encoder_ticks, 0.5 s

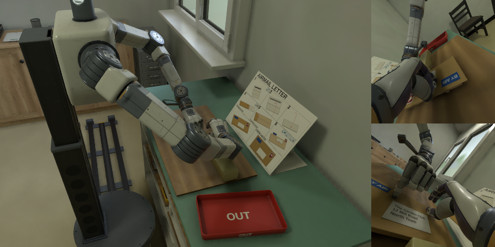R joints 50 36 -90 64 -4 54 52, 513 -71 52, 6 69 -72, 6 71 70, 19, tips 17 30 125, 24 64 125, 7 64 126, -10 40 66, -21 39 60. L joints 63 25 -111 91 -46 6 104, 419 -85 38, 4 -38 -92, -7 92 -38, 0, tips 21 -44 80, 17 -48 125, 7 -44 74, -10 -40 66, -23 -38 59. Torso joints 791. Base. Camera 58 -1005 854, 27 76 -60, 95 -32 2
2617,2463,1020,2772,1999,2659,2644,19,17,30,125,24,64,125,7,64,126,-10,40,66,-21,39,60,2764,2333,788,3087,1519,2114,3231,0,21,-44,80,17,-48,125,7,-44,74,-10,-40,66,-23,-38,59,791,0,0,2048

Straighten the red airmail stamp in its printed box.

2620,2451,1020,2749,1999,2671,2648,24,14,24,126,24,64,125,7,64,126,-10,40,66,-21,39,60,2760,2328,789,3080,1519,2116,3230,0,21,-44,80,16,-50,125,7,-44,74,-10,-40,66,-23,-38,59,791,0,0,2048
